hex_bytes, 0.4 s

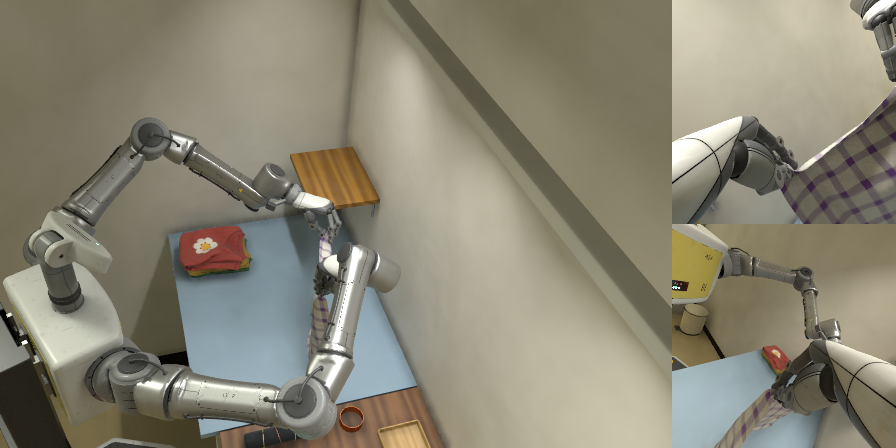R 66 1221 1062, -12 98 13, -66 -18 73, 0, tips 20 57 130, 28 62 137, 5 49 131, -11 51 131. L 73 1282 1320, 36 89 -29, -92 39 5, 0, tips 19 -53 131, 29 -58 135, 6 -58 135, -11 -53 132. Base. Camera 2435, 5 68 73, 100 -7 0

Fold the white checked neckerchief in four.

7787488DE8037CA8F1FFF8008008008008008008008008008008008007AF6E078B82B659895FFF800800800800800800800800800800800800800800800
